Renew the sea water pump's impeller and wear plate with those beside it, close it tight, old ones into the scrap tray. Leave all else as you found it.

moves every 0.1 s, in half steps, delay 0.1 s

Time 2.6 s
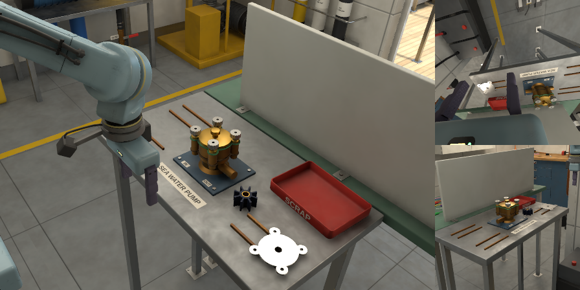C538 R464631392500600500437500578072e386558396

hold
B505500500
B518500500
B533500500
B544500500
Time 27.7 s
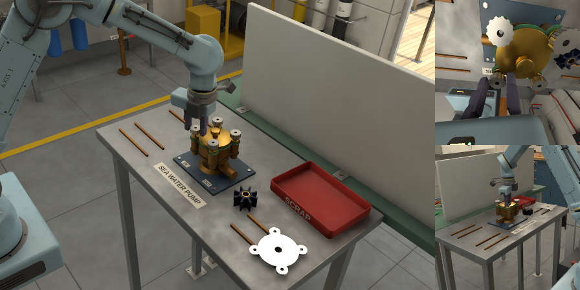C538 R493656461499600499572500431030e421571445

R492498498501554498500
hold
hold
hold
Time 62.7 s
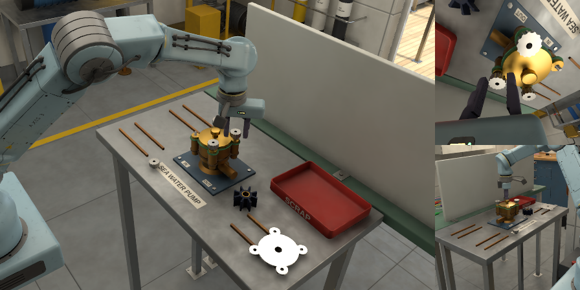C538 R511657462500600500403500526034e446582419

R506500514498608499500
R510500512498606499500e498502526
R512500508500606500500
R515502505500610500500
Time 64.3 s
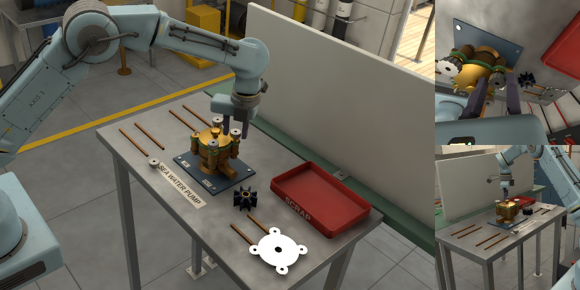C538 R518657460500600500588500453033e442584440

R488500494500606500485
R490500497500570500500
R496500498498526499500
hold
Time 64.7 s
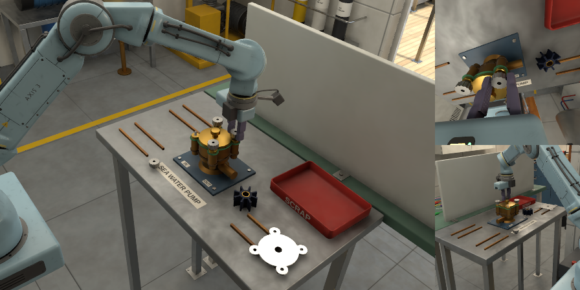C538 R516656459500600499553500415025e439583444

R500500500500496500500
R503500504500460500490e506498483
R505498507500416500500
R506498510500394500500
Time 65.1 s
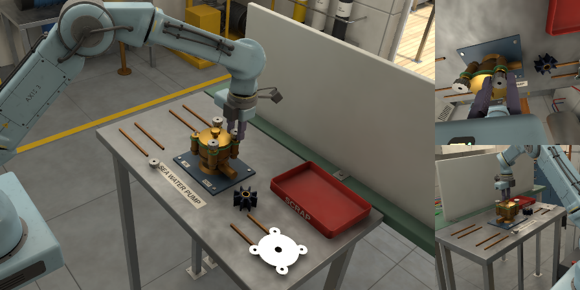C538 R517656459500600499577499436025e441583441

R504498511500390500500
R501498512500388500500
R498498513500390500500
R496498512500388500500
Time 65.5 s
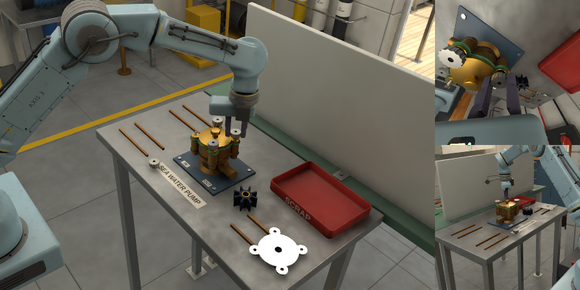C538 R518656462500600499599500514025e443583437

R495498511500388500500
R491498509499390502500e509500473
R489498508499388502500
R488498505499388502500
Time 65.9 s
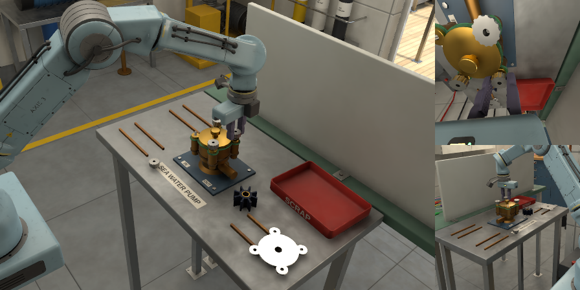C538 R516656464501600499554500584025e445583431

R487498503499390502500
R488498501499388502500
R487498498499390502500
R489498495500394500500
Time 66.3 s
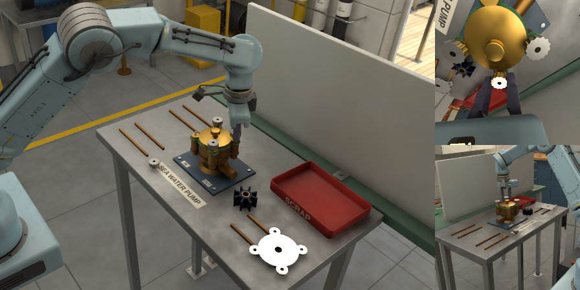C538 R514656465500600500474500597025e445583426

R490498493500394500500
R491498491500394500500e506502470
R494498490500392500500e507504468
R496498489500394500500e508504471
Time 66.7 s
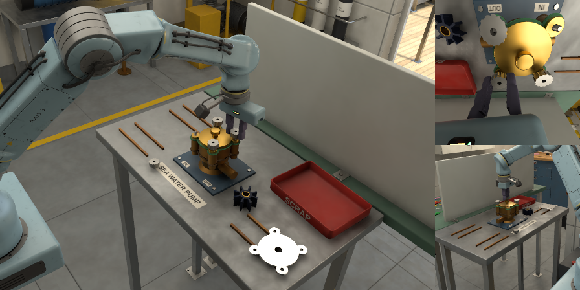C538 R512656463500600500412500547025e446583420

R499498488500396500500e507504472
R501498489500398500500e508504475
R501498489500398500500e508508475
R505498491500400500500e510510476
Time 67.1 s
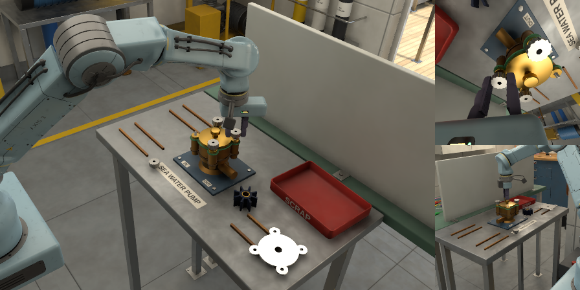C538 R512656461500600500404500471025e448584414

R507498490500398500500
R508498493500400500500
R508498493500402500500
R506498496500428500500
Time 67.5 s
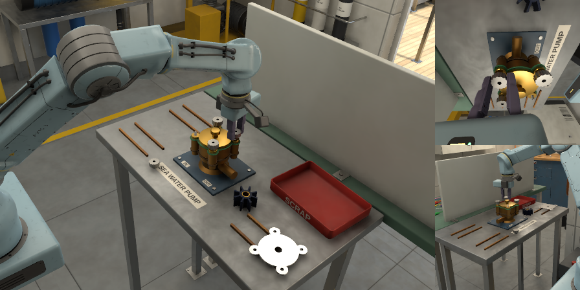C538 R513656459500600500452500412025e451586410

R503498499500470500510
R500498500500494500509
hold
hold
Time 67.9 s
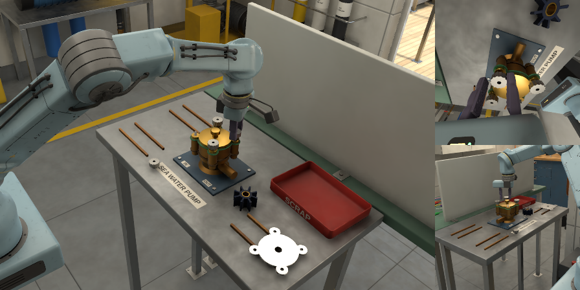C538 R513656458500600499464499407034e451587409

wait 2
R495502502500542500500
R488502501500582500500
R487500504500598500500e486486511
R489500508500600500500e488490514
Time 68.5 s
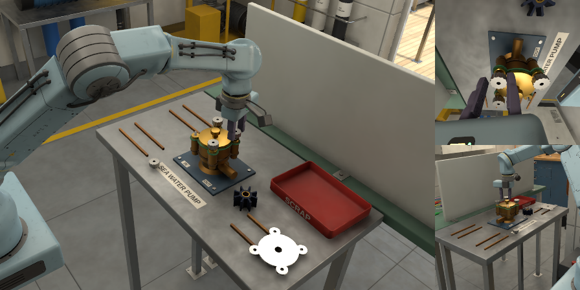C538 R512656459500600499430500428034e449585411

R495500511500602500500e489490521
R495500513500600500500
R497500514500600500500
R502500514500604500500
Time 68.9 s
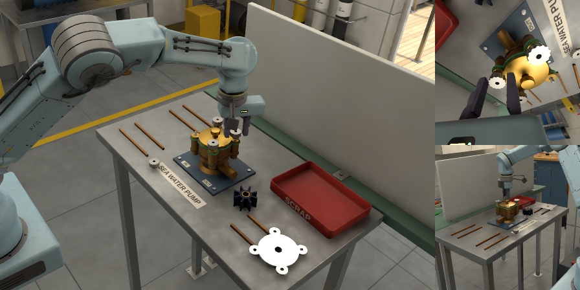C538 R510657461500600500400500497034e447583417

R505498516498606499500
R507500513498606499500
R510502512500604500500e499502524
R512500508500608500500e502506523
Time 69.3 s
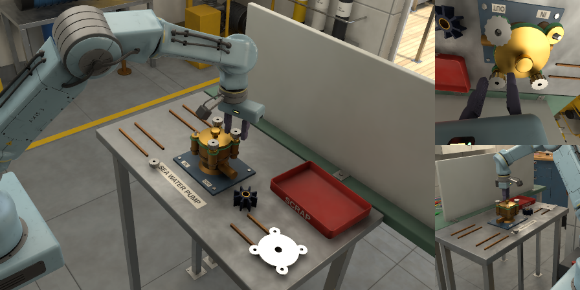C538 R512656464500600499429501570034e446582424

R514502507500610500500e500506527
R515500505500610500500e500506527
R515500501500608500500
R515500497500610500500
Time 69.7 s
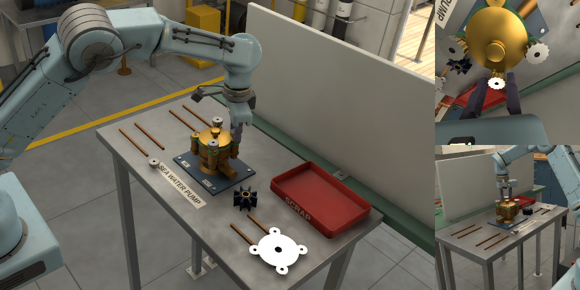C538 R515656465500600500505500600034e446583430

R512500495500610500500
R512500490500612500500
R510500489500610500500
R509500487500610500500
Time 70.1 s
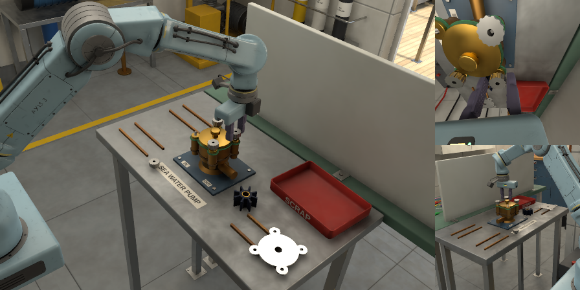C538 R518656464500600499584500554034e445584435

R505500485500610500500e495500513
R501500485500610500500e493498510
R499500484500612500500
R496500487500610500496
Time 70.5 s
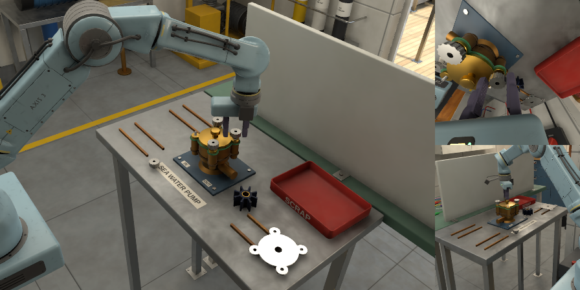C538 R519656461500600500598500482034e443584438

R489500490500608500500
R488500494501604498484
R490498497501570498500
R496500498500528500500
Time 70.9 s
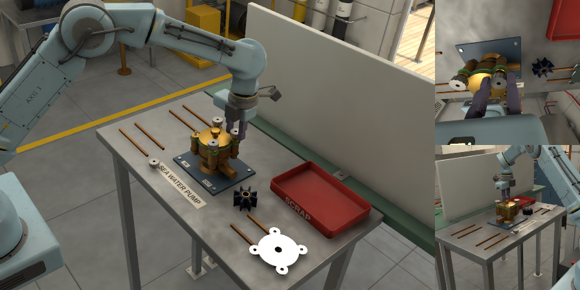C538 R517656459500600500557500418026e440583443

hold
R500500500500496500500
R503500504500460500490
R505498507500416500500
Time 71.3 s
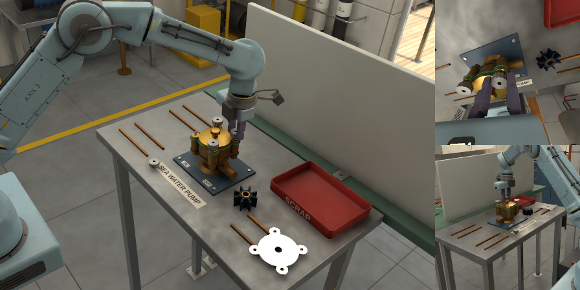C538 R517656459500600500557500418025e440583442

R504498509500394500500
R504498511498390499500e515502474
R501498512498390499500
R499498511500390500500
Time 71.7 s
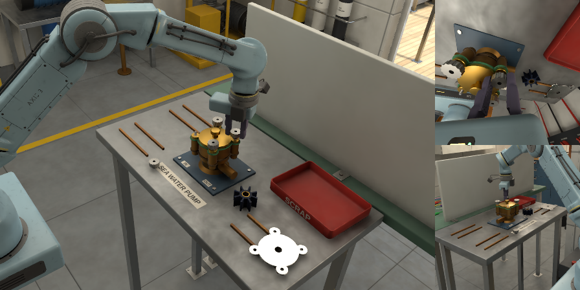C538 R518656461500600500599500483025e443583437

R496498512500390500500
R495498511500390500500
R491498509500388500500
R490498506500390500500
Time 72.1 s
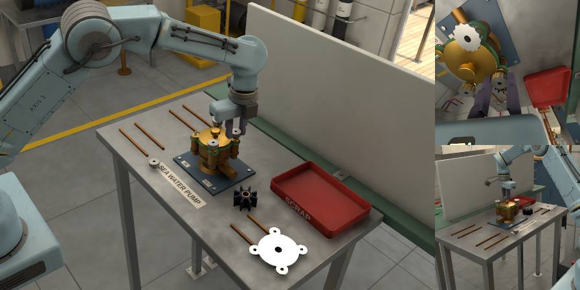C538 R517656464500600500578500563025e444583433

R488498505500390500500e506498474
R487498503500390500500e506498471
R488498501500388500500e505498473
R488498496500392500500e504496475
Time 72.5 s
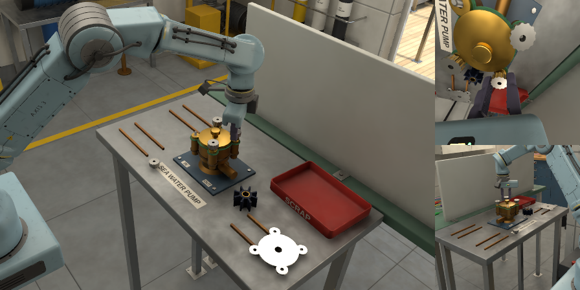C538 R515656465500600500505500600025e446583427

R489498495500392500500e502496474
R490498493500396500500e502498474
R493498492500392500500e505500473
R494498490500392500500e506502471
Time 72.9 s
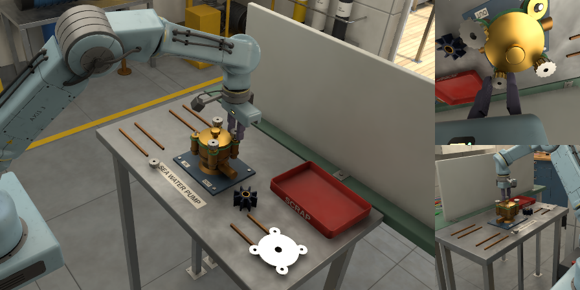C538 R512656463500600500423500564025e446583422

R496498489500394500500e506502471
R498498490500396500500e506504474
R501498489500398500500e506506474
R503498490500400500500e508508475
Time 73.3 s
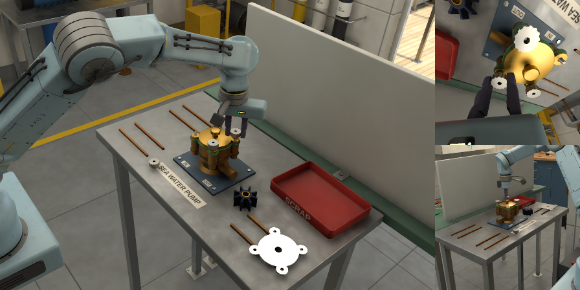C538 R511656461500600500400500499025e448584416

R505498491500398500500
R505498491500398500500
R506500492500400500500
R508500493500402500500
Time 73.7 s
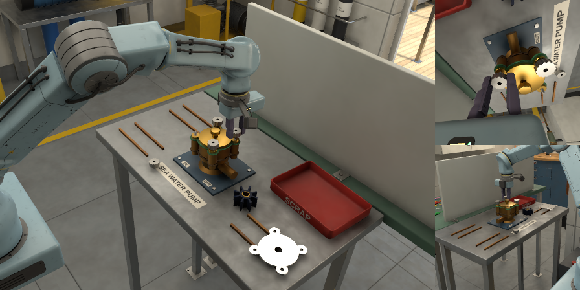C538 R512656459500600499429500429025e450586411

R506500496500428500500
R503496499502470501500
hold
R500498500500500500500
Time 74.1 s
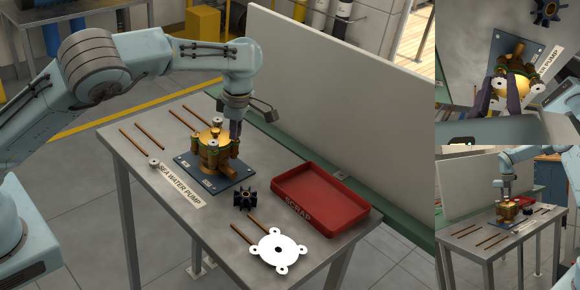C538 R513656459500600500464500407025e451587410

hold
hold
R500496500500502500500
R496478498500512500500
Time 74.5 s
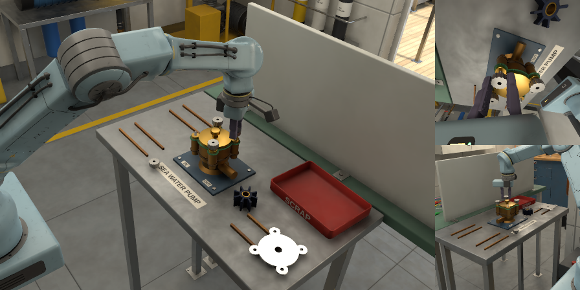C538 R513655459500600500464500407025e451587410

R491462495500526500500
R478470491500554500500e461462519
R468490488500582500500e453456526
R463496488500596500500e455460518
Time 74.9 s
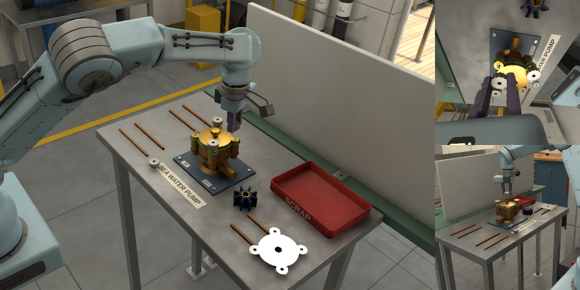C538 R510650457500600500437500422025e443579413

R465498485500600500500
R465500485500598500500
R463500485500600500500
R463500485500602500500
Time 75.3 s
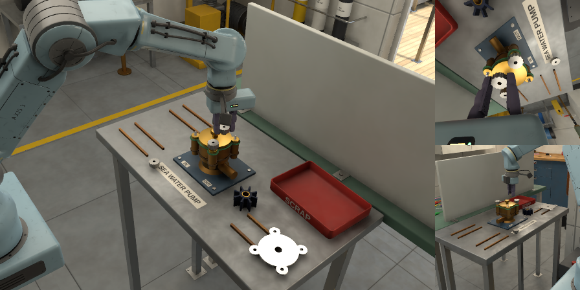C538 R502650454500600500401500487025e434572415

R463500485500604500500
R463498485500604500500
R463498484499602502500
R463500484499604502500
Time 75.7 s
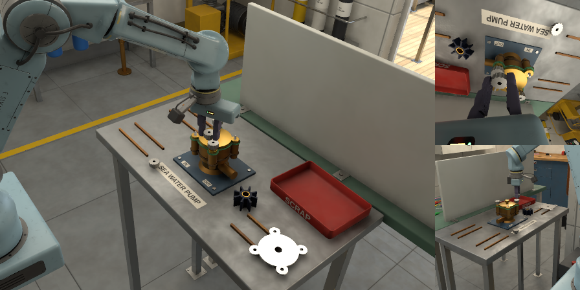C538 R494650451500600500421500562025e425567418

R463500485500602500500
R463500485500602500500
R464502486500602500500
R472518488499600502500
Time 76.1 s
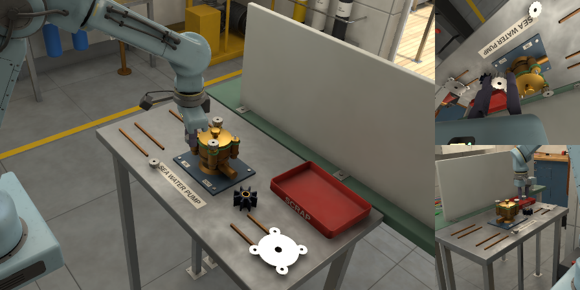C538 R485650447500600500489500599025e416562420

R478534491499596502500e495498506
R488554494500594500500e511506510
R495574497500592500500e526514520
R497588501500574500500e539522524
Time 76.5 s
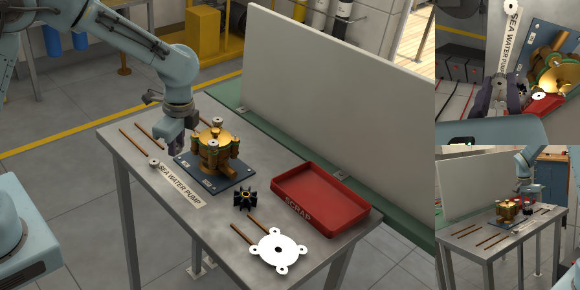C538 R481659445500600500558500582025e418564423

R500596500500542500500
R501586498
R500560500500502500500
R498534499
